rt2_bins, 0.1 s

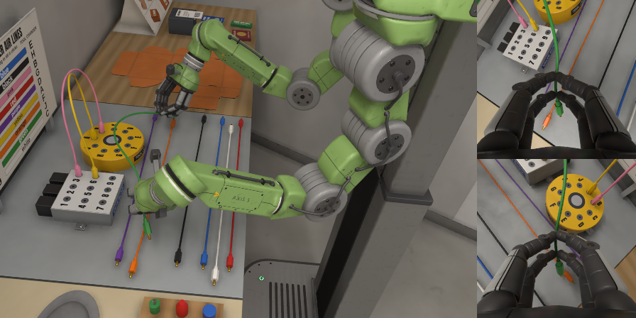R 515 -170 119, 45 36 -82, 79 -59 17, 0, tips 18 -5 147, 18 5 148, -18 7 148, -18 -8 148. L 494 200 121, 41 -48 -77, -89 -41 -21, 0, tips 18 4 147, 18 -7 148, -18 -8 148, -18 8 148. Base. Camera 306 866 839, -2 -76 -64, -99 -5 9

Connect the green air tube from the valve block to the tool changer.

0 136 133 130 137 121 120 255 128 128 128 128 128 128 128 128 128 128 128 128 133 123 131 118 122 134 255 128 128 128 128 128 128 128 128 128 128 128 128 128 128 128
